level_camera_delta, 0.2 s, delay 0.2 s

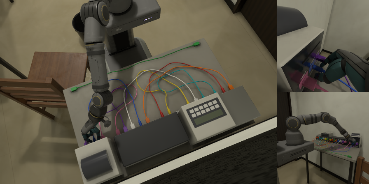R -238 922 125, 20 85 -49, -95 4 -30, 11, tips 13 23 104, 13 56 105, 6 37 56. Base. Camera 974, -5 94 35, 100 5 0

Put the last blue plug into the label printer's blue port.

R497498510494498481501t500499500i500499500m500500505 B500500500
